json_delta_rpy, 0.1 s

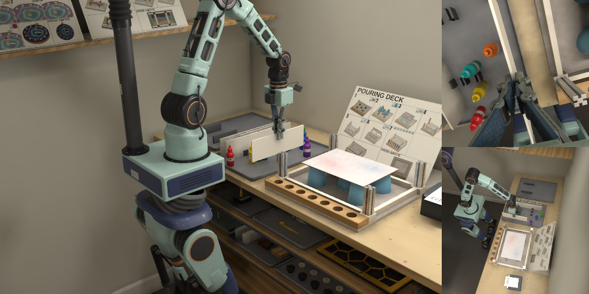R 458 39 1006, 1 0 -100, -2 -100 0, 3. Base. Camera -726 -1227 1647, 55 75 -37, 80 -60 -4

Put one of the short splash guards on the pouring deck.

{"arm": {"position": {"x": 4.7, "y": -7.4, "z": 21.4}, "rotation": {"roll": -0.2, "pitch": 0.2, "yaw": 0.3}, "grip": 0.00}}
